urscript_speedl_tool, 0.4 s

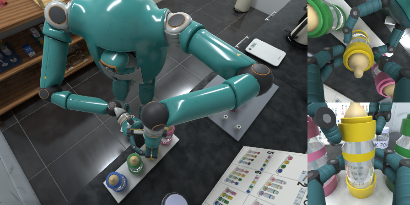R 8 655 182, 71 8 -70, -70 0 -72, 47, tips 0 -31 145, 12 32 147, -12 33 146. L 12 601 178, -1 100 -1, 8 1 100, 52, tips 0 35 146, 12 -34 147, -12 -34 147. Base. Camera 1536, 3 86 51, 100 -3 0

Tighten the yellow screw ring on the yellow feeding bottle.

speedl(in_tool([0.000, 0.000, 0.000, 0.00, 0.00, 0.00]), a=5) # right
rq_move(190) # right
set_thumb([0.000, 0.000, 0.000]) # right
set_index([0.000, -0.001, -0.003]) # right
set_middle([0.000, -0.001, -0.003]) # right
speedl(in_tool([0.003, -0.003, 0.000, 0.01, 0.00, -2.09]), a=5) # left
rq_move(148) # left
set_thumb([0.000, 0.000, 0.000]) # left
set_index([0.000, 0.000, 0.000]) # left
set_middle([0.000, 0.000, 0.000]) # left
set_base([0.000, 0.000, 0.000])
